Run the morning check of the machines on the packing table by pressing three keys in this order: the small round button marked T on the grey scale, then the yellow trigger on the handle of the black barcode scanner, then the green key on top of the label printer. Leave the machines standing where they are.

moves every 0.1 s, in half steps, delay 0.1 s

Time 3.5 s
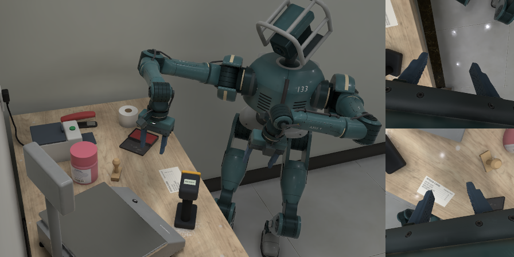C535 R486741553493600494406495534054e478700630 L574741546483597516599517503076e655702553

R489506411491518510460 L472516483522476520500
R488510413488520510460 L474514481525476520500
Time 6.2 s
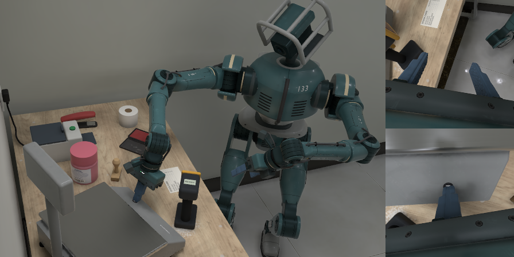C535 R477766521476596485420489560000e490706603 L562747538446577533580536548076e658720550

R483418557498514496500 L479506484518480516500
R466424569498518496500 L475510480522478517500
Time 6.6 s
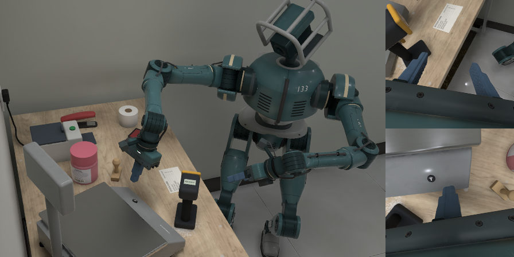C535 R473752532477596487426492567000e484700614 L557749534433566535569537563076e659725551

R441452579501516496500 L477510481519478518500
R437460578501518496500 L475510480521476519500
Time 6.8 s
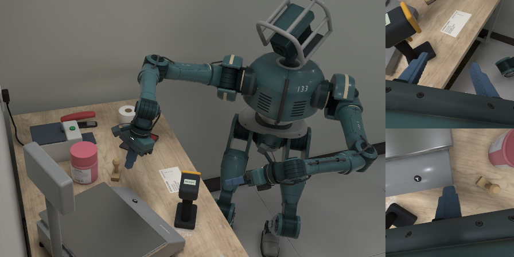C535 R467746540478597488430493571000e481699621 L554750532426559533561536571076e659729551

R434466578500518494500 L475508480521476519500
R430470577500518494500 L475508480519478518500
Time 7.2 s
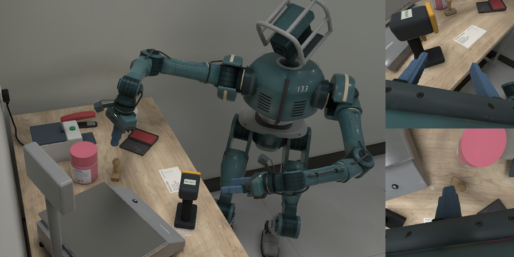C535 R453738557481598490440496580000e476701634 L549752527414543527543531585076e659737552

R424482577501518496500 L474508478522478517500
R424488577501518496500 L475508480519478518500
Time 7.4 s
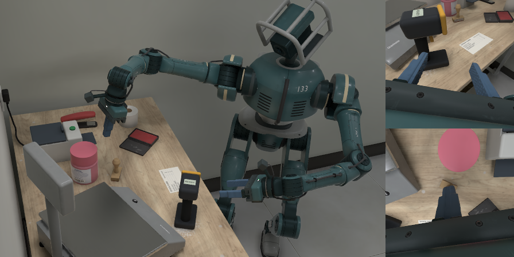C535 R445735565482598491445497583000e475703639 L547753525409535523534527590076e659741554

R423492575501518496500e499504531 L476508478519478518500
R421498574498518496500 L475506480519478518500
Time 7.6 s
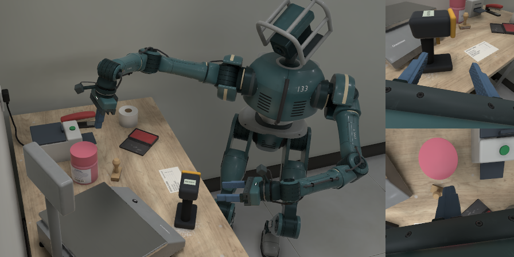C535 R437734574483598493450498587000e474704642 L544754523406528518525522594076e657745555

R421502574498516496500 L472506480521478519500
R421514571501516496500 L474506481522478517500
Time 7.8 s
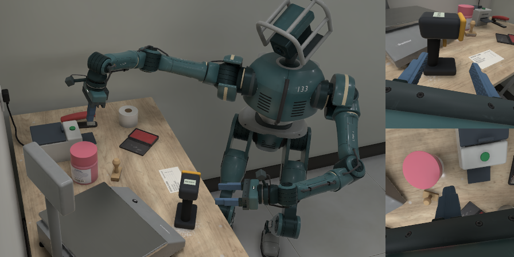C535 R428734582484599493456499590000e474704645 L541755520403520512515516597076e656749556

R425524564501516496500 L475506483521478516500
R443534548501514499500 L478504488515482514500
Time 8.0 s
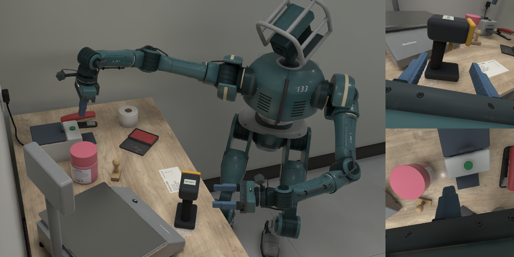C535 R420735589486599494461500592000e474705646 L538755518401513505507509599076e654752558

R464536527500510500500 L483500492510486509500
R485524511500506500500 L491500495506492505500
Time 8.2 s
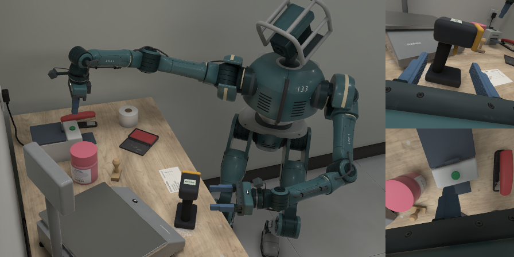C535 R413739595487599495467501594000e474705645 L536756517400508499499503600076e652755560

R494508503
L500500500
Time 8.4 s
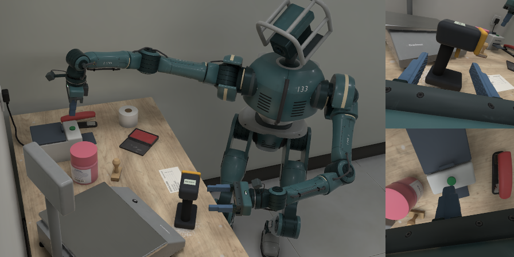C535 R411741597487599495469501595000e474706645 L534756517400506496496500600076e652756561

hold
hold
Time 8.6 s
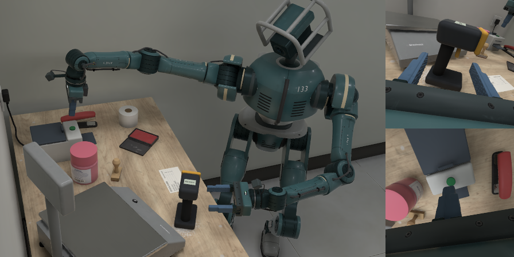C535 R411741597487599495469501595000e474706645 L534756517400505496496500600076e652756561

hold
R501500499
R501500496
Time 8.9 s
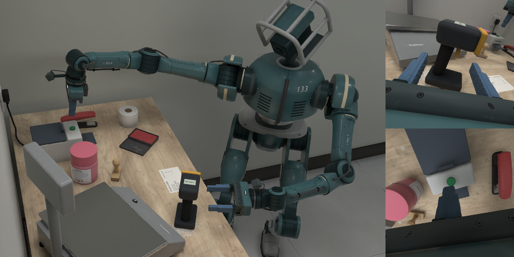C535 R411741597487599495469501595000e474706645 L534756517400505496496500600076e652756561

hold
hold
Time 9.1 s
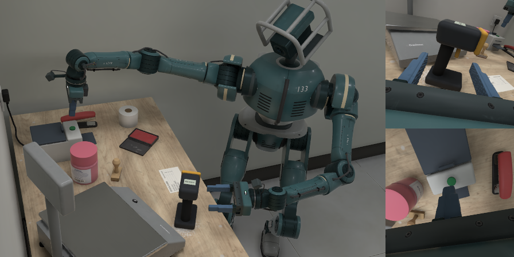C535 R411741596487599495469501595000e474706645 L534756517400505496496500600076e652756561

hold
L479504499
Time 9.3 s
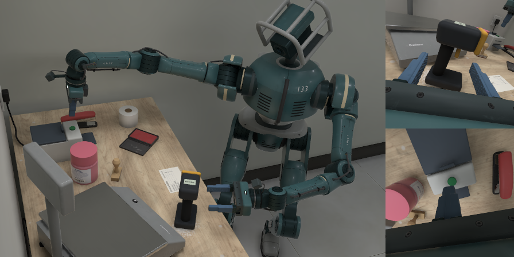C535 R411741596487599495469501595000e474706645 L534756517400505496496500600076e652756561

L456506498500498500500
L439504498
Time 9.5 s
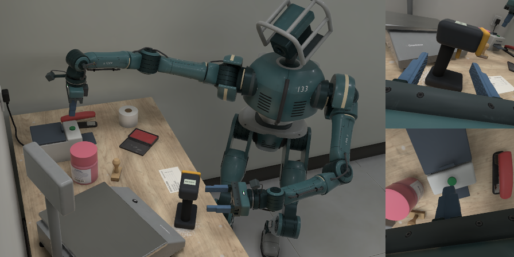C535 R411741596487599495469501595000e474706645 L531757516400505496496500600076e650756561

L438504497500498500500e430480511
L442504498
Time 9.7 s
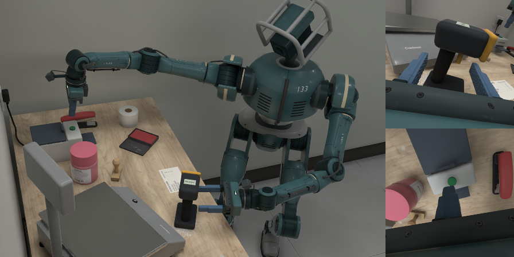C535 R411741596487599495469501595000e474706645 L525757516400505495495500600076e643755562

L452502496500498500500
L464502497
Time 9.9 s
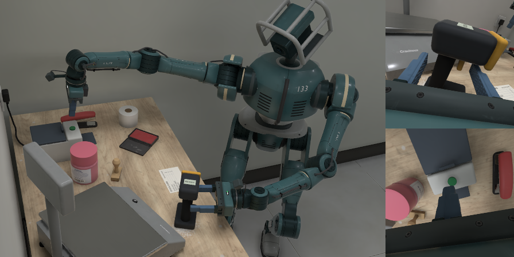C535 R411741596487599495469501595000e474706645 L519757516400505495495500600076e635753564

L477502498
L489500498
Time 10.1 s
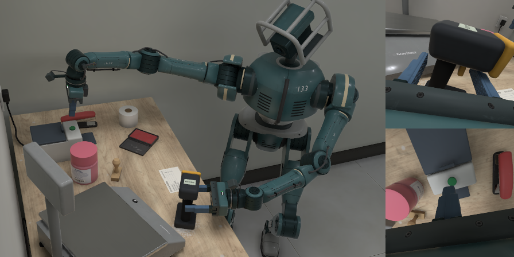C535 R411741596487599495469501595000e474706645 L516758516400505494494500600076e630751565

hold
L500500500
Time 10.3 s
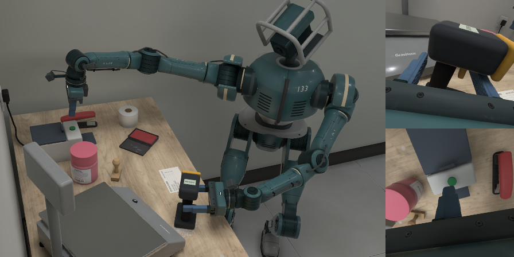C535 R411741596487599495469501595000e474706645 L515757515400505494494500600076e628750566

hold
L500502500500500500492
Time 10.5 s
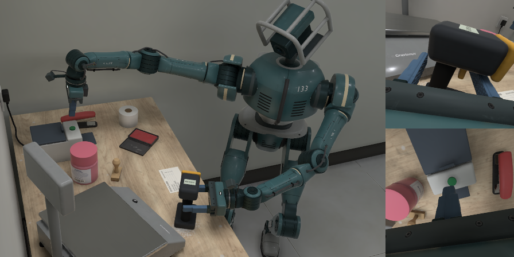C535 R411741596487599495469501595000e474706645 L515757516400505494494500600076e627750566

hold
L500500500500500500492
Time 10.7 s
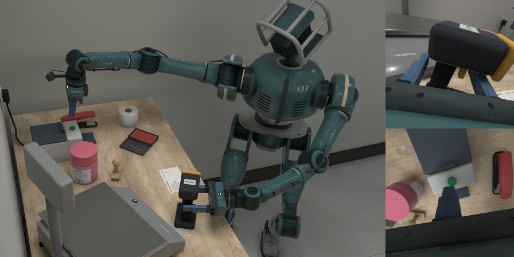C535 R411741596487599495469501595000e474706645 L515758515400505494494500600068e628750566

L500500500500500500492
L500500500500500500492
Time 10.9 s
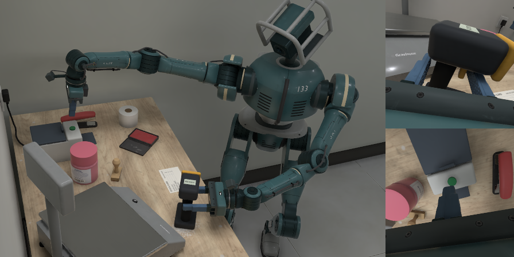C535 R411741596487599495469501595000e474706645 L515758516400505494494500600060e627750566

L500500500500500500492
L500500500500500500492
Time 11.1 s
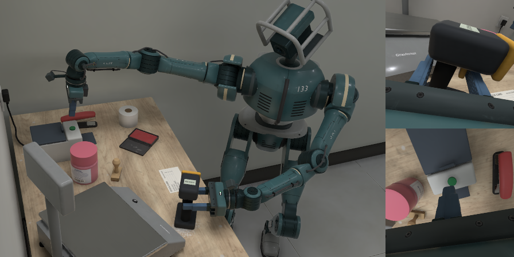C535 R411741596487599495469501595000e474706645 L515758516400505494494500600052e627750566

L500500500500500500492
hold
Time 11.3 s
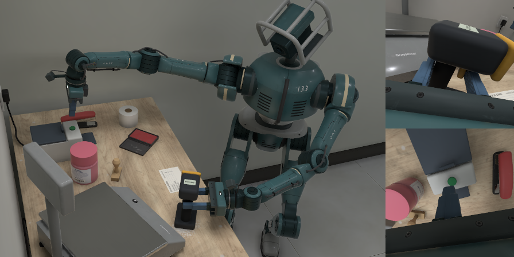C535 R411741596487599495469501595000e474706645 L515758515400505494494500600048e627750566

L500500500500500500492
hold
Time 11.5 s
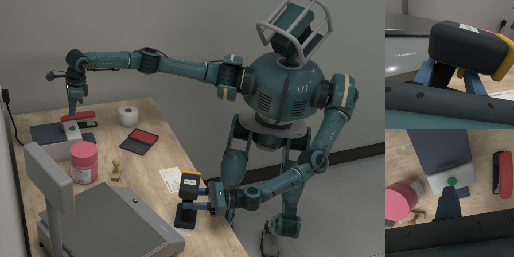C535 R411741596487599495469501595000e474706645 L515758515400505494494500600046e627750566

hold
hold
L500500500500500500492
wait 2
R496522502 L500500500500500500540
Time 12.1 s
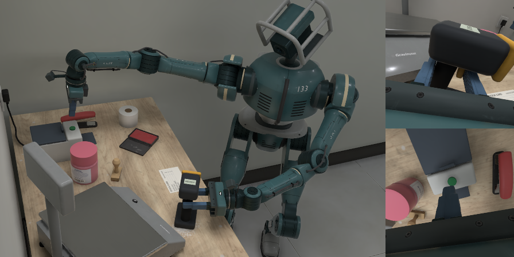C535 R411741596487599495469501595000e474706645 L515758515400505494494500600046e627750566

R489544503501500501500 L500500500500500500540
R489556503 L500500500500500500540
